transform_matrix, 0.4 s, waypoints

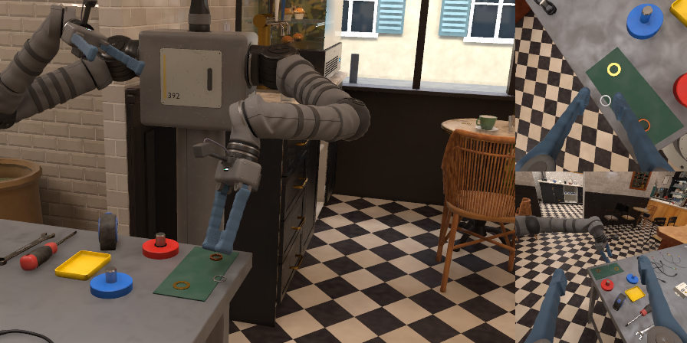R 422 -80 1252, 52 80 -29, 85 -44 29, 124. L 719 244 955, 46 -14 -88, -72 -64 -27, 40. Camera 1720 502 1399, -94 -18 -28, -19 98 3
right matrix: -0.102 0.850 0.517 0.422 0.396 -0.442 0.805 -0.080 0.913 0.286 -0.291 1.252; gripper: 0.124
left matrix: 0.525 -0.718 0.457 0.719 -0.755 -0.641 -0.140 0.244 0.393 -0.271 -0.879 0.955; gripper: 0.040

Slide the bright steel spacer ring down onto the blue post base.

right matrix: -0.101 0.850 0.517 0.422 0.395 -0.442 0.805 -0.080 0.913 0.286 -0.291 1.252
left matrix: 0.526 -0.714 0.461 0.721 -0.753 -0.643 -0.137 0.244 0.394 -0.276 -0.877 0.943
